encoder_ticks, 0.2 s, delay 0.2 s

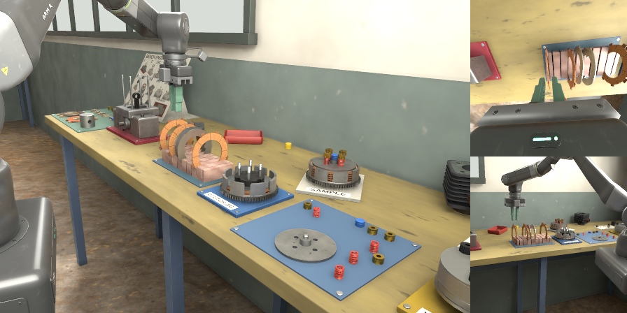R joints -54 58 49 1 72 40, 505 506 154, -1 1 -100, 24 -97 -1, 14. Torso joints 472. Base. Camera 215 -562 360, 39 87 -31, 91 -41 2
1435,2711,2610,2058,2866,2500,14,472,0,0,2048

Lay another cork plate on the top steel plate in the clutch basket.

1429,2725,2606,2049,2861,2508,14,472,0,0,2048
